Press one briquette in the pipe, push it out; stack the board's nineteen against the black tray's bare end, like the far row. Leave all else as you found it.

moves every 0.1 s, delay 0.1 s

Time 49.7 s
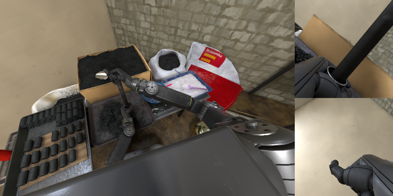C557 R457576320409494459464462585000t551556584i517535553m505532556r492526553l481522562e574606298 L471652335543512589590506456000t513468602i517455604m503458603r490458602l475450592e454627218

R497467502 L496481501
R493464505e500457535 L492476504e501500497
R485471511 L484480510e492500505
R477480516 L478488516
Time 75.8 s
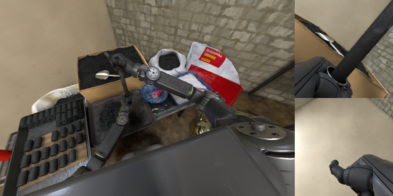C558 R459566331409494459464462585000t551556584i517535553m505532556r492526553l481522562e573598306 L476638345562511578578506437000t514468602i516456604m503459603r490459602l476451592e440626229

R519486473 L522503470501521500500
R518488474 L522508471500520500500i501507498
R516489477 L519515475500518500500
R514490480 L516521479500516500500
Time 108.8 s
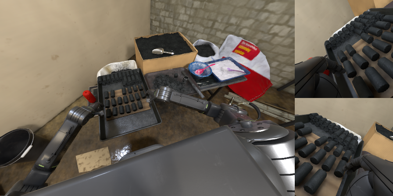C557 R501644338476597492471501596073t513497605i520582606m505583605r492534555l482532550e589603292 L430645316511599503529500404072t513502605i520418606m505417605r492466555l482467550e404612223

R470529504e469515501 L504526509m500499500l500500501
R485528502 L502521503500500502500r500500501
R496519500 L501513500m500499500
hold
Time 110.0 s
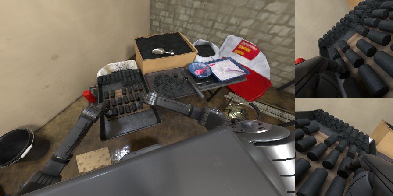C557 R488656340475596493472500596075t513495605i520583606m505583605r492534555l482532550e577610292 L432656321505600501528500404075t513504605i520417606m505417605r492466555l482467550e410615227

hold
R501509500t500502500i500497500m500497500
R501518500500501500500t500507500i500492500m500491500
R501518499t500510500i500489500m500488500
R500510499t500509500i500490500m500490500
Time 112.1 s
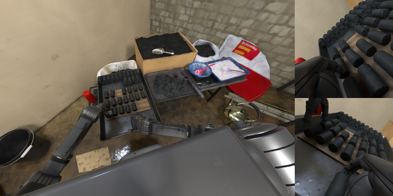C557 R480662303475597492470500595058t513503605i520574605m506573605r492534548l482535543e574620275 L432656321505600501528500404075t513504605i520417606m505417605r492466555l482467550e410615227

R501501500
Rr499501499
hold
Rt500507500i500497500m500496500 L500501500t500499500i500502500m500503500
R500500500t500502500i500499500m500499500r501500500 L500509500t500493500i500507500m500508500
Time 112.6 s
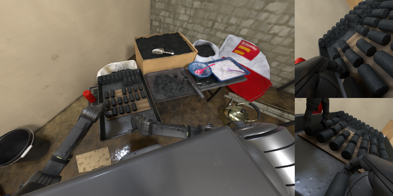C557 R480663303475596492470500595058t513503605i520574605m506573605r491535547l482535543e574620275 L432656321505600501528500404075t513504605i520417606m505417605r492466555l482467550e410615227

Rt500499500i500501500m500501500r501499501 L500517500t500490500i500511500m500512500
Rt500499500i500502500m500501500 L501516499t500490500i500510500m500510500
Rt500499500i500502500m500502500 L500509499t500496500i500503500m500500499
R501499500t500498500i500503500m500503500 Lt500498500i500499500m500501500
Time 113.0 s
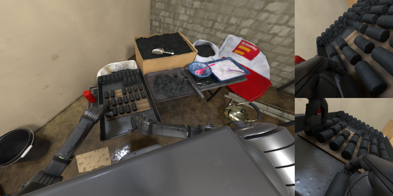C557 R480663303475596492470500595061t513501604i520575605m506574605r492534548l482535543e574620275 L432660321505600502528500404059t513497605i520426606m505426605r492466555l482467550e411616227

R501497500t500495500i500507500m500507500r500500501l500500501 L500500499t500494500i500501500m500504500r500500498l500500498
R501492500t500495500m500507500r500500503 L501489497t500493500i500503500m500506500
R501485500t500495500i500504500l500498504 L503478491t500492500i500505500m500506500r500500497l501500498
R502478504l500499503 L508470476501500497500l501499498
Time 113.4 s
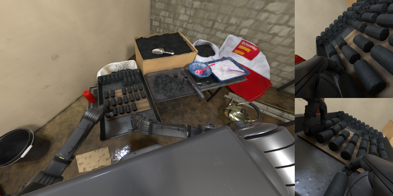C557 R480662303475597492470500595070t513498605i520581605m506581605r492534549l482535544e574620275 L432660321505600501528500404059t513497605i520425606m505425605r492466554l482467549e411616226

R504473511t500497499r499500503l501498503 L515471461501500495500t500491500m500506499r500500498
R505475522t500501500r499499504l501499504 L527479455502499493500r500500498l500500498e494497464
R506480532500499500500t500501500 L539488457502499492500r500500498l500500498
R504488539500498500500r500500502l500500501 L550495464502499491500
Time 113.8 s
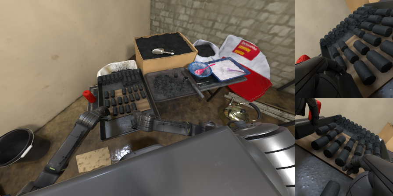C557 R481654307475596492470500595075t513495604i520583605m506583605r492534553l482533548e575619278 L437651311509600503529500404058t513497605i520426605m505426605r492466551l482466546e408614218

R502494542l500500501 L558500471502500491500r500500498l500500498
R497498543500498500500e494489524 L561505480502499492500
R494500542e490490524 L560511488502499493500
R491503540501499500500 L548521496501500494500r500499499l500499499
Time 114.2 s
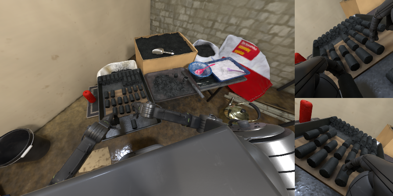C557 R481652321475596491468500595075t513495604i520583605m506583605r492534555l482532550e574615286 L456651300519598506530500405058t513497605i520426605m505426605r492466549l482467544e416618210

R491506535501499500500 L533529501501500496500
R493510525 L517530502
R496512515 L507525501
R498510506 L502515500t501491500r500499499l500499499
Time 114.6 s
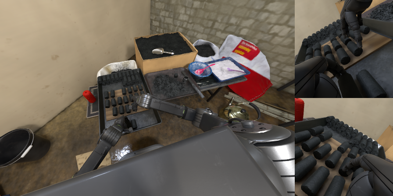C557 R478654334476597491466500594075t513495604i520583605m506583605r492534555l482532550e569613292 L470661300524597508530500405058t513497605i520426605m505426605r492465548l482466543e427623209

hold
hold
hold
hold
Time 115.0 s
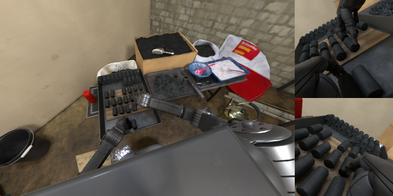C557 R478656335476597491466500594075t513495604i520583605m506583605r492534555l482532550e568613292 L470663300524597508530500405058t514497605i520426605m505426605r492465547l482465542e427623209

hold
R500509500t500506500i500495500m500494500 Lt500495500i500502500m500503500
R501517499t500511500i500489500m500488500 L500500499t499500500i500501500m500501500
R501517499t500512500i500489500m500488500 Lt500501500i500499500m500499500
R501510499t500502500i500499500m500499500 L500499499t500501500i500498500m500498500
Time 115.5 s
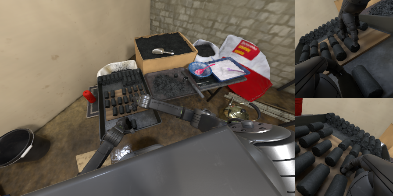C557 R478660335476597491466500594060t513503605i520575606m506575605r492534555l482532550e568614291 L470663300524597508530500405060t513498604i520426605m505426605r492465547l482465542e427623209

Rt500506500i499500500m499498500r500500499l500501498 L500498500t500502500i500497500m500497500
R500500499t500508500i500498500m499497500r500500497l501500498 L500496500t500503500i500497500m500497500
R501492497l501500498 L499488500t500507500i500493500m500493500r500500502l500501503
R503484493500501500500t500509500i500494500m500493500r500500498l501500498 L496479499r500501503
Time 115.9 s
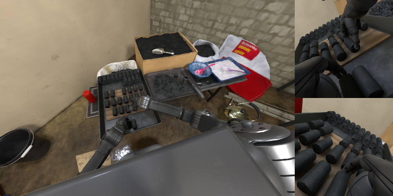C557 R478661335476597491466500594059t513504604i520575605m505575605r492534553l482533549e568614291 L470663300524597508530500405065t513500605i520422605m505422605r492465547l482465543e427623209

R507480480r500500498l501500498 L484471502500501500500t499505500r500503504l501502505e482494506
R511481467500501500500t500509500r500500498l500500498 L471467507r500501505l500500503e471490510
R515488456500501500500t500510500r500500498l500500498 L459472515500502500500t500499500l500500502
R517494451500502500500e523504478 L453481522500503500500t500498500r500499503l500500501
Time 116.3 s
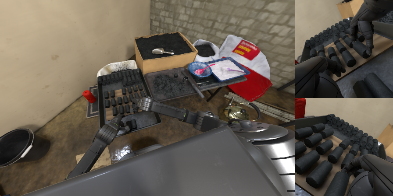C557 R480655328475597492467500595058t513504604i520574605m505574605r492534551l483533546e571614289 L463653301524597508530500404077t513506604i520417605m506417605r492467553l482466547e422621210

R517501449r500500498l500501498 L453490531500503500500l501501502
R516507451500502500500 L457496538500503500500
R513514461 L466502544500503500500l500500501
R510519472r500501499l500501499 L475508546500503500500l500500501
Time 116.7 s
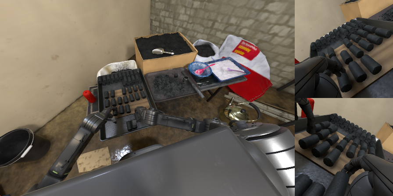C557 R487656310475597493470499595058t513504604i520574605m505574605r492534549l482534544e580616278 L446650314525597506525499403075t513504605i520417605m506417605r492466555l482467549e410615220

R505520485 L485515537501502500500r500500501
R502518493499500500500 L492520524
R501511498 L498516510
Rr500501499l500501499 L500509503
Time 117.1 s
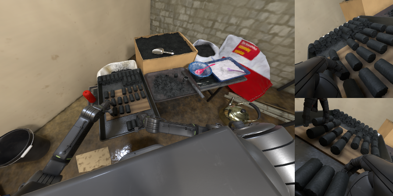C557 R488662306475597492470500595058t513504604i520574605m505574605r492534548l482534543e581617274 L442655324525597506523500403075t513504605i520417605m506417605r492466556l482467550e410615227

hold
hold
hold
R500500500t500508500i500497500m500496499r500501500 L501509499t500497500i500502500m500503500
Rt500503500i500499500m500499500r500501500 L501517499t500492500i500508500m500509500
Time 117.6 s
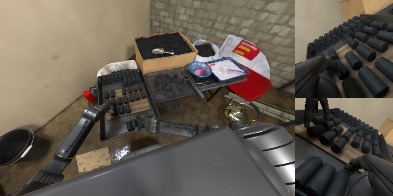C557 R488663306475597492470500595058t513504604i520574605m505574605r492535547l482535543e582617274 L442656325525597506523500403075t513504605i520417605m506417605r492466556l482467550e411616228

Rt500499500i500501500m500501500r500499500 L501517499500499500500t500488500i500511500m500512500
Rt500499500i500501500m500501500r500499500 L500509499t500492500i500507500m500503500
R500498499t500498500i500502500m500502500 Lt500496500i499500500m500501500r500500499l500500499
R500496499t500498500i500503500m500502500 L500500499t500492501i499501501m500503500r500500497l500500498
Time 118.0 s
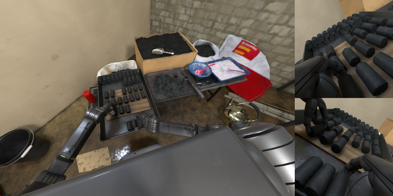C557 R488663306475597492470500595061t513502604i520576605m505576605r492535547l482535543e581617274 L442661325525597507524500403059t513497604i520425605m506425605r492466556l482467550e413617227

R500487499t500495500i500506500m500505500r500500501l500499501 L501494497
R501478503501500499500t500494500i500506500m500506500r500498502l501498502e500496510 L502487493t500491500i500505500m499506500r500500498l501500498
R502474518502499496500r500499505l500499503 L505483481r500500498l501500498
R504476535503499492500r500499504l500499503 L510482469500499500500r499500498
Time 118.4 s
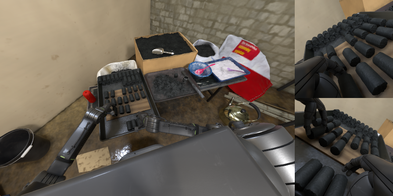C557 R488660306475597492470500595071t513497604i520582605m505581605r492534548l482534544e582617275 L442660324525597506524500403058t513495605i520424606m505425605r492466553l482467548e412617227

R505484550503498491500l500499505 L515487460500498500500r499500498l500500498
R506491557503499491500r500500502 L519491457
R507496560503499492500r499500503 L524495457500498500500r500500498l500500498e505501467
R507498561503499492500 L528498459499498500500e509503470
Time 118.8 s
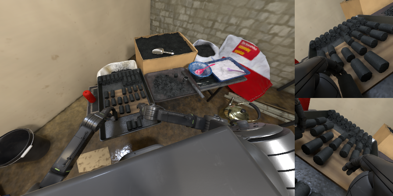C557 R490653324486599495468500595075t513495604i520583605m506583605r492533553l482533549e578613287 L448654310525597507526501404058t513496605i520425606m505425605r491466551l482467546e412617213

R506499561502499493500 L531503464499497500500e516506474
R505500561502499493500 L532508471500497500500t499491500m500505499r500499498l500499499e521508478
R505501561502499494500 L526515482
R504503558503499495500 L517519492500499500500
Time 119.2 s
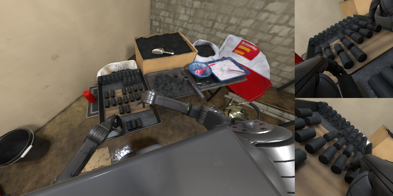C557 R492653343494600497467501594075t513495604i520583605m506583605r491533555l482533550e574609295 L457655299524597508529500404058t513496605i520425606m505425605r492466549l482466544e417618207

R502506549 L508520498
R500507538 L502516499r500499499l500499499
R499505522 L500510499
L500504499
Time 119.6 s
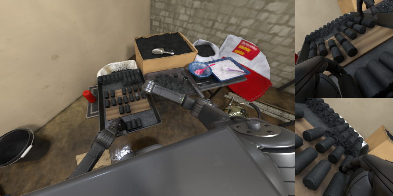C557 R493655361498600499466500594075t513495604i520583605m506583605r491533555l482533550e567606302 L461662297524597508530500405058t512496605i520425606m505425605r492465548l482466544e421620204

hold
R500500499
hold
hold
hold
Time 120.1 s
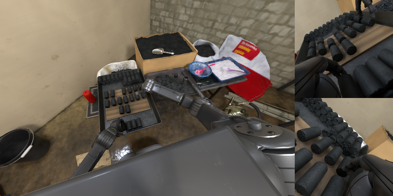C557 R493656363498600500466500594075t513495604i520583605m506583605r491533555l482533550e566605302 L461663297524597508530500405058t512496605i520425606m505425605r492464547l482465543e421620204

R500509499500500499500t500507500i500494500m500495500e498500501 L500500500t500495500i500502500m500503500
R500518499t500512500i500489500m500489500 Lt501500500i500501500m500501500
R500517499t500512500i500488500m500488500 Lt500501500i500499500m500499500
R500510499t500503500i500499500m500499500 Lt500501500i500498500m500498500
R501503499t500506501i500500501m499500500r500501498l501500499 L500499499t500502500i500497500m500497500
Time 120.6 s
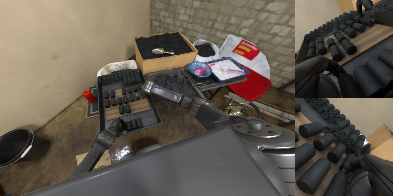C557 R493660363499600500466500594059t513503604i520575605m505575605r491533555l482533550e565606302 L461663297524597508530500405060t512498604i520425605m505425605r492464547l482465543e421620205

R501501498t501508501i500499501m500499500r500500497l501500498 L500497499t500503500i500497500m500497500
R503492492t501510500i499494500m500495499 L500492499t500506500i500495500m500494500r500500502l500501502
R506484483500500501500r500500498l501500498 L500486500i500495500r500501503l501502503
R511481466499500503500t500508500r500500498l501500498 L500479503t500505500r500502504l501502505
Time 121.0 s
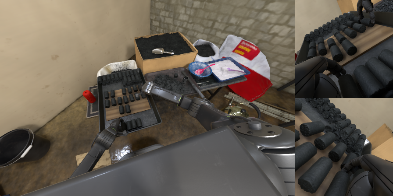C557 R493660363499600500466500594058t513505605i520576606m505576605r491533553l482533548e566606302 L461662297524597508530500405067t512500605i520421606m505420605r492465548l482465543e421620204

R516483451499501505500i500495500m500496500r500500498 L499475508r500501505l500500503
R517489439498501506500t500509500r500500498l500500498e540504474 L496478519500501500500t500501500l500500503
R516493435497501507500e539503471 L493485529t500499500r500500503
R512496434497501507500i500496500r500501498l500500498e534503470 L491493537500502500500l500501502
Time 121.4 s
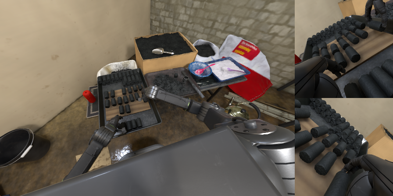C557 R497655348494600499467499594058t513504605i520575605m505575605r492533550l482533546e577607296 L461655300524597508530500405075t512505605i520417606m505417605r492466553l482467548e420620208

R508498433497501508500e528505468 L490497539r500500502l500500501
R503500432497501508500e523507467 L490499540r500500501
R498503434496501509500e517508466 L490500539
R492510445496501509500r500501499l500501499e508510469 L491502537501501500500
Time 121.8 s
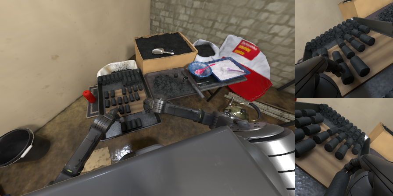C557 R500654325485599496468499595058t513504605i520575605m505575605r492534549l482533544e588609285 L457653313525597507528500404074t512504605i520417606m505417605r492466555l482467550e419621220

R488518459497501508500e500511474 L492503534
R490523476498501505500e496510483 L493506527
R495522489 L495507519
R498514496499500501500 L497506510500500500500
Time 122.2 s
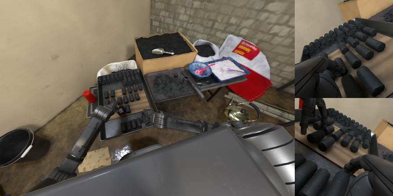C557 R497660309476597493470500595058t513504605i520575605m505575605r492535548l482534543e589613274 L454655326525597507527500404074t512504605i520417606m505417605r492466555l482467550e420620231

R500507499r500501499l500501500
hold
hold
R500499500
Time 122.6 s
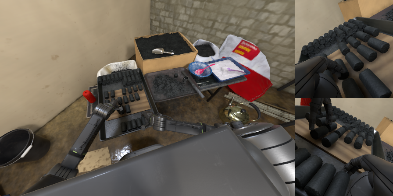C557 R497663308475597492470500595058t513504605i520575605m505575605r492536547l482535543e589613274 L453656328525597507527500404074t512504605i520417606m505417605r492466555l482467550e421620232

Rt500507500i500497500m500497500 L500501499t500498500i500502500m500503500
Rt500502500i500499500m500499500 L500509499500499500500t500492500i500508500m500509500
R500500500t500499500i500501500m500501500 L501517498t500489500i500511500m500512500
Rt500499500i500501500m500501500 L501516499t500490500i500510500m500505500
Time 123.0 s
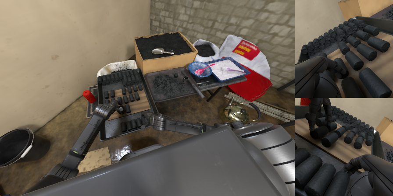C557 R497663308475597492470500595059t513503605i520575605m505575605r492536547l482535543e589613274 L453658328525597507528500404063t512499605i520423606m505423605r492466555l482467550e421620232

R500499499t500498500i500502500m500502500 L501510499t500502500i500499500m500499500
R500498499t500498500i500503500m500503500 L500504499t500497500i499500500m500503500
R500496499t500495500i500506500m500506500r500499501l500500501 L500500499t500492500i500503500m500506500r500500498l501500498
R500486500t500494500 L498490497t500491500i500504500
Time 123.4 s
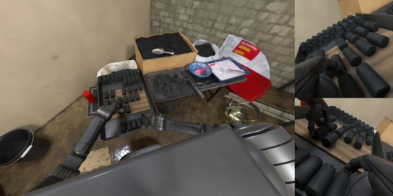C557 R497663308475597492470500595067t512500605i520580605m505579605r492536547l482535543e589613274 L454661328525597507528500404059t513497605i520425605m505425605r492466555l482467549e422621231

R499476504r500499505l501498504 L495483492t500491500i500505500r500500497
R495472520500499500500t500496500r500499504l500499503 L491480479500499500500m500506499l500500498
R489477539500498500500t500499500m500501500l501499505 L488483464r500500498
R484486555500497500500r500499503 L489488451500499500500r500500498l500500498e479493457
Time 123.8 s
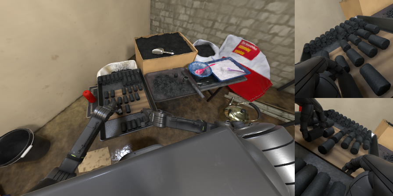C557 R496656312475597492469500595075t512495605i520583605m505582605r492534551l482533546e589612276 L452656324525597507529500404058t513497605i520426605m505426605r492466552l482467547e420620229

R482493562500497500500l501499502 L493494445e481491451
R482497564l500500501 L501500444500499500500r500500498l500499498e488491450
R483499565501498500500r500500502l500500501 L507506446
R483501564501498500500 L510513455r500500498l500499498
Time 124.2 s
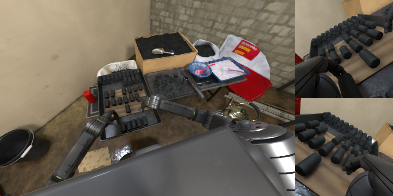C557 R489654334476597490466501594075t512495605i520583605m505583605r492533554l482533549e581611288 L450655305524597508530500405058t513497605i520426605m505426605r492466550l482466545e414618213

R483502563e468489532 L509519467
R485505554 L506521481
R489508542 L503519491r500499499l500499499
R494507524 L501512497
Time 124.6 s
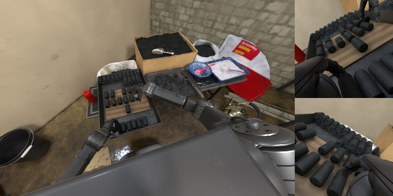C557 R484655354476597490464501593075t512495605i520583605m505583605r492533555l482533550e570607299 L453661295525597508530500405058t513497605i520426605m505426605r492466548l482465543e415616201

hold
R499501502
Lt501490500r499499499
hold
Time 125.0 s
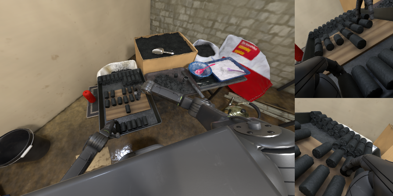C557 R482656359476597491464500593075t512495605i520583605m505583605r492533555l482533550e566606302 L453663294525597508530500405058t513497605i520426605m505426605r492465548l482465543e416617200

hold
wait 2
R501499500500499500500 L500499500
hold
hold
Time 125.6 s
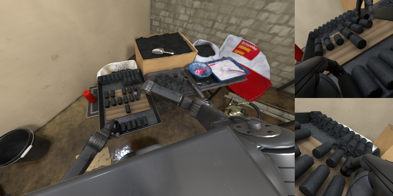C557 R482656359476597491464500593075t512495605i520583605m505583605r492533555l482533550e566606302 L453663294525597508530500405058t513497605i520426605m505426605r491465547l482465543e416617200

R500499499
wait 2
R500509499500501500500t500505500i500494500m500494500 L500500500t500495500i500502500m500503500
R500517500500502500500t500511500i500489500m500489500 Lt500499500i500501500m500501500
R500517500t500511500i500488500m500488500 Lt500501500i500499500m500499500
